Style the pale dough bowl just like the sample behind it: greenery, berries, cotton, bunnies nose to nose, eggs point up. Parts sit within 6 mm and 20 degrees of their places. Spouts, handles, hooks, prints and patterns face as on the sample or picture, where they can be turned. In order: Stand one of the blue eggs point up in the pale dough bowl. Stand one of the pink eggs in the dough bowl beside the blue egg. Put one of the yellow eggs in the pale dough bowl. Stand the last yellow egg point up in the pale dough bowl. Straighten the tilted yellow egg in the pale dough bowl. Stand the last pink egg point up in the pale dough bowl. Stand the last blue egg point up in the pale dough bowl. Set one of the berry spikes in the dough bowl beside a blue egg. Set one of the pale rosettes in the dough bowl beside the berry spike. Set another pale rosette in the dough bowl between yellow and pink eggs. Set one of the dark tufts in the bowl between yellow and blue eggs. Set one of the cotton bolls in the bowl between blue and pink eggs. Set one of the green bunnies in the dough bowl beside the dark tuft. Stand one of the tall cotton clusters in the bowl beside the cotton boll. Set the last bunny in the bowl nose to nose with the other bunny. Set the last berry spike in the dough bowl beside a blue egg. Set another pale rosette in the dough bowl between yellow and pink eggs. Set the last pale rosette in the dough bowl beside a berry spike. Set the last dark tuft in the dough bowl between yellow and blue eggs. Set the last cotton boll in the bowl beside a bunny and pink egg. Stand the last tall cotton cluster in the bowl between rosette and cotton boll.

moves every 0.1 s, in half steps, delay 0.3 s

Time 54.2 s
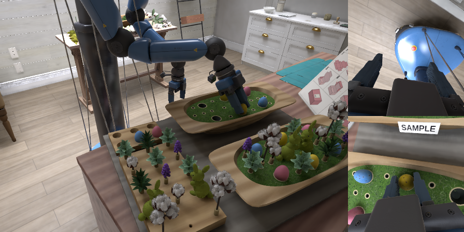C534 R563612423548581466432510428032e455564453 L507667528500600500441500419094e452564565

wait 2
R500490500500500504500
R500478500500500509500
R502464499500500513500
R500456500499500516500
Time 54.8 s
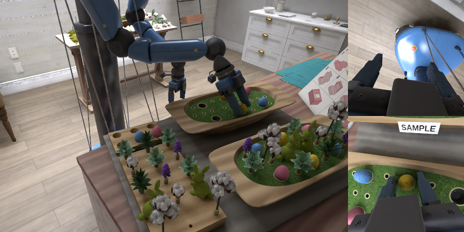C534 R563612423548581466432510428046e455564453 L507667528500600500441500419094e452564565

R500462500499500516500
R500476500499500512500
R500488500
hold
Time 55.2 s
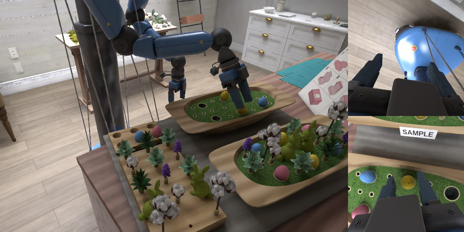C534 R563605423541585466431504428046e460562453 L507667528500600500441500419094e452564565

hold
R487498497500498500500
R471498492500494500500
R445496485500490500500
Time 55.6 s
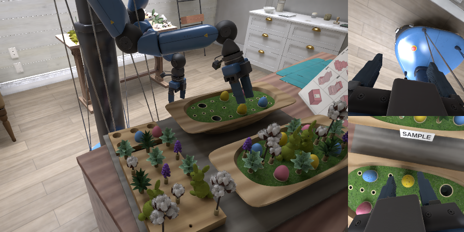C534 R563602423536587466431500427046e463560452 L507668528500600500441500419094e452564565

R421494481500488500500
R404494479500486500500
R399494477500484500500
R399494477500482500500
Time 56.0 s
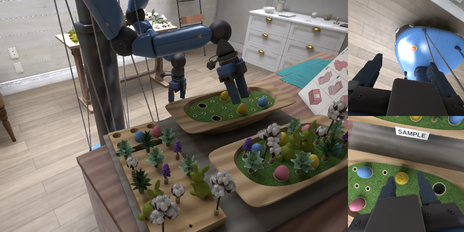C534 R557601422538587467434500425046e456563452 L507668528500600500441500419094e452564565

R401494476498482501500
R401496476499484503500
R399498477501484502500
R399502477500484500500
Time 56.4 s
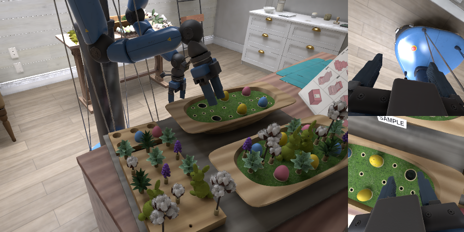C534 R535600417542587472444501417046e436570453 L507667528500600500441500419094e452564565

R399510477500484500500
R402522478500484500500
R409534479498484501500
R427552483498488501500
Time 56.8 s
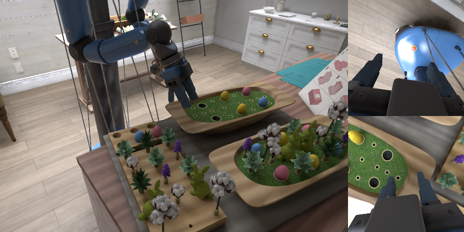C534 R513599412545587478455500410046e418571458 L507668528500600500441500419094e452564565

R449562488498492501500
R472554494501496502500
R489538496501498502500
R497520499
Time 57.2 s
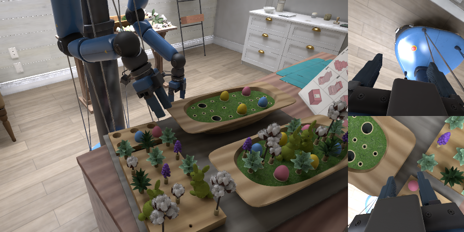C534 R493607407547586483466500406046e406570469 L507667528500600500441500419094e452564565

hold
hold
hold
R500508500500500500497
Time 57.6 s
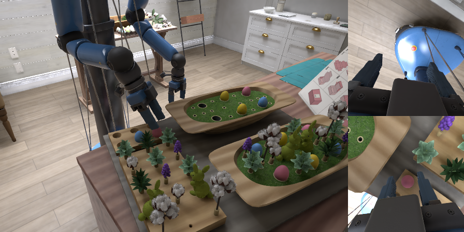C534 R489616406547587484468500405046e405569472 L507668528500600500441500419094e452564565

R500518500
R500534500
R500542500
R500536500
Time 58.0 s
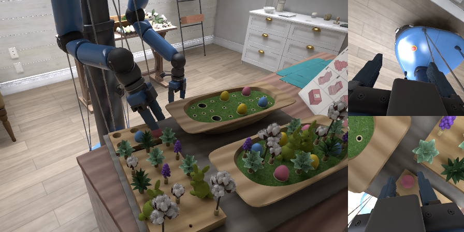C534 R489617406547587484468500405046e405569472 L507667528500600500441500419094e452564565

R500524500
hold
R500502500
R498500501499500498497
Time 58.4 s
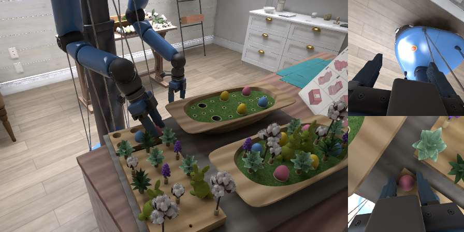C534 R489625406547587484468500405043e405569472 L507667528500600500441500419094e452564565

hold
hold
hold
hold
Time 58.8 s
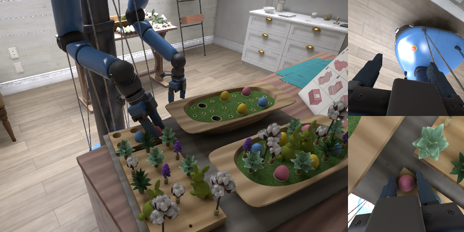C534 R489626406548586484468500405043e405569472 L507668528500600500441500419094e452564565

R502500499500500500497
hold
R500498500500500500497
hold
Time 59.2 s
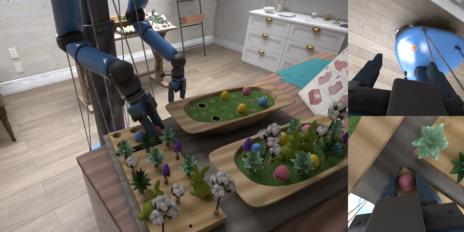C534 R489626406548586484468500405037e405569472 L507667528500600500441500419094e452564565

R500500500501500502497
hold
R500500500500500500497
hold
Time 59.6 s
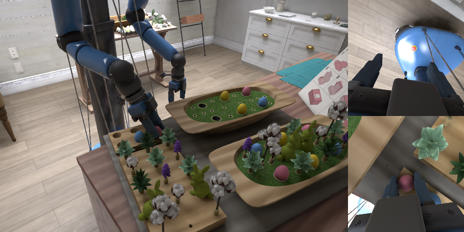C534 R489625406548586484468500405033e405569472 L507667528500600500441500419094e452564565

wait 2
R500488500
R500472500
R503448501500502500500
R510430502500506500500
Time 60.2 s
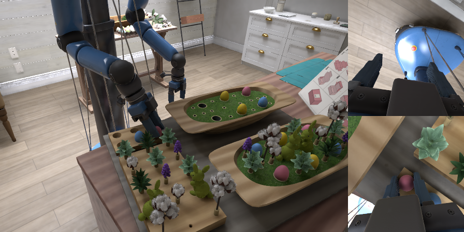C534 R489625406547587484468500405032e405569472 L507668528500600500441500419094e452564565

R523420502500512500500
R539420503500518500500
R555438506500526500500
R564460506500532500500
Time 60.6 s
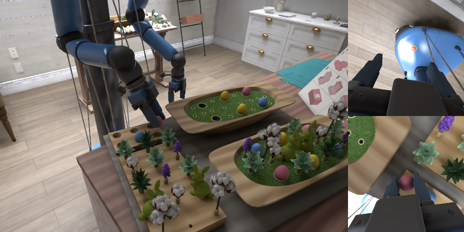C534 R491613407547587483465500406032e405569471 L507667528500600500441500419094e452564565

R566480507500532500500
R566494507500532500500
R565500510500534500500
R565502510499534498500
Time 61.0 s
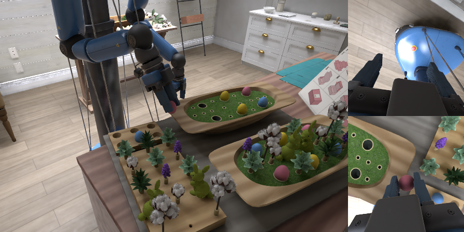C534 R503601408542587473446500416032e410571463 L507667528500600500441500419094e452564565

R564504508502532499500
R564504508502532499500
R565506510500532500500
R564508511500532500500
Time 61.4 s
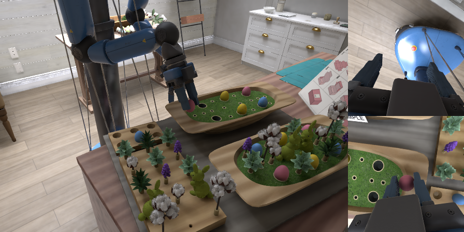C534 R517601410534586463427499432032e422571456 L507667528500600500441500419094e452564565

R558510509500532500500
R553512507502528499500
R537516506502518499500
R520516504499510498500
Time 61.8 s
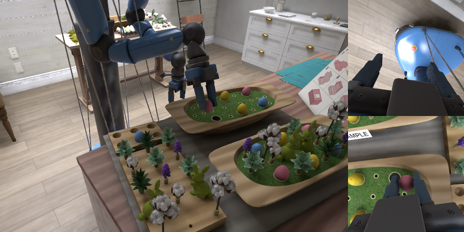C534 R532603412523587456412499452032e439569453 L507667528500600500441500419094e452564565

hold
hold
hold
R500500500
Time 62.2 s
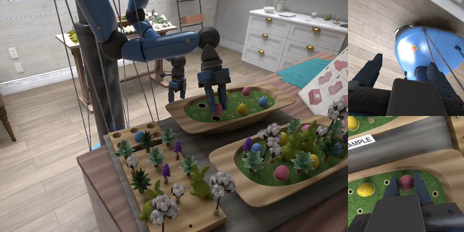C534 R539606413518586453407500464032e450566452 L507668528500600500441500419094e452564565

hold
R502508499
R502516499
R500520500
R500522500
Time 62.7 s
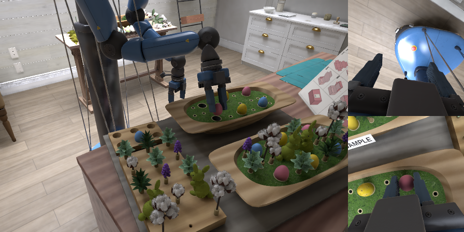C534 R539606413518586453407500463032e450566453 L507668528500600500441500419094e452564565

R500520500
R500514500501500502515
hold
hold
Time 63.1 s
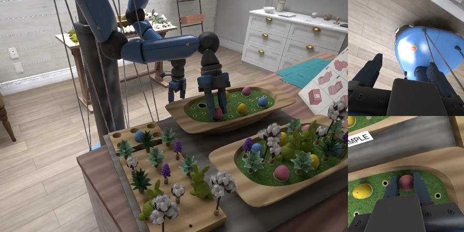C534 R539610412518586453407500463032e449566453 L507667528500600500441500419094e452564565

R500500500
hold
hold
hold
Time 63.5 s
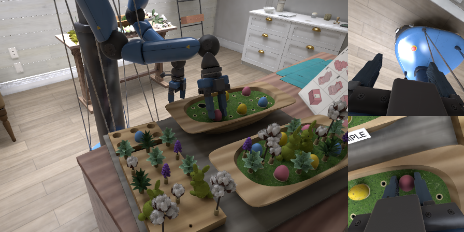C534 R539612412518587453407499463042e450566452 L507668528500600500441500419094e452564565

hold
R500486500
R498472501499500498500
R496456500
R486450498502500499500
R460458491503498501500
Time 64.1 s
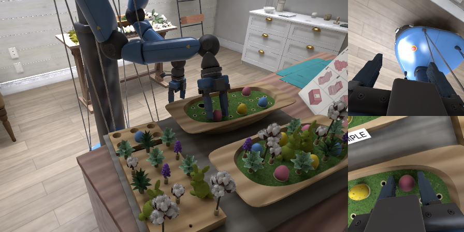C534 R539611412518587454407499463047e450566452 L507668528500600500441500419094e452564565

R432476485503494501500
R411492479503494501500
R402502478504494503500
R397512478504492503500
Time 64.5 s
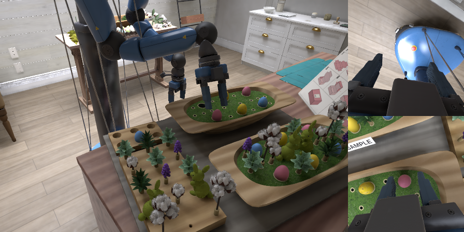C534 R535602412519587454407501463047e447567452 L507668528500600500441500419094e452564565

R400516479504492503500
R402520478502492504500
R402522478501494502500
R402524480503494501500
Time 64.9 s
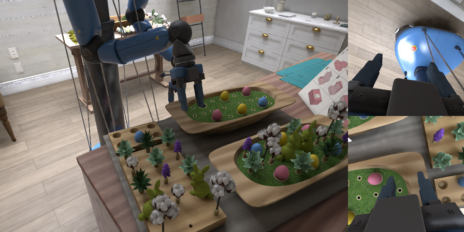C534 R514602407521588458410501457047e428571455 L507667528500600500441500419094e452564565

R402528480504492503500
R410532480502492504500
R422536483501496502500
R450532489501498502500
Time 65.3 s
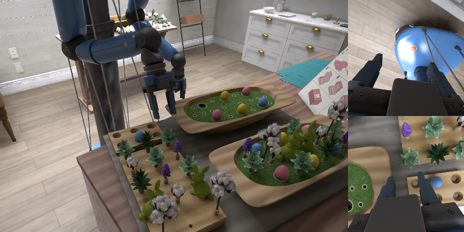C534 R492607402522590461412501452047e410571462 L507668528500600500441500419094e452564565

R475526495501498502500
R492516497
hold
hold
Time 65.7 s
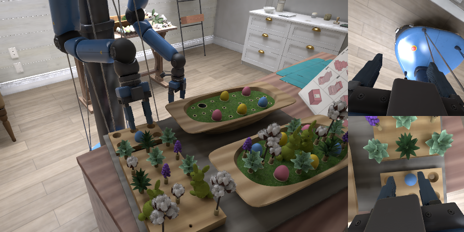C534 R476614399522590464414501449047e402568472 L507667528500600500441500419094e452564565

hold
R498508501500500500497
R498518501
R500532500
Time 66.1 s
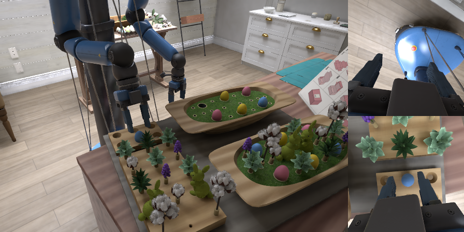C534 R475616399522591464415500448047e402568473 L507668528500600500441500419094e452564565

R502542499500500500497
R502536499
R500522500
R498510501
